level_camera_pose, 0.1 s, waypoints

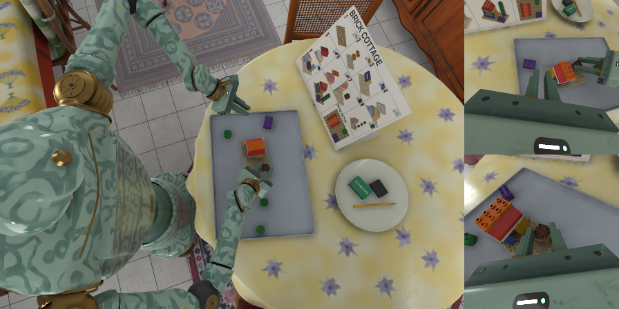R 131 991 206, 49 60 64, 80 -3 -59, 31. L 54 881 387, 73 65 -21, -27 -1 -96, 12. Base. Camera 1039, 1 97 25, 100 -1 0
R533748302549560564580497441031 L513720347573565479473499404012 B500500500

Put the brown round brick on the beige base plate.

R534749302550560563579498439021 B501500500
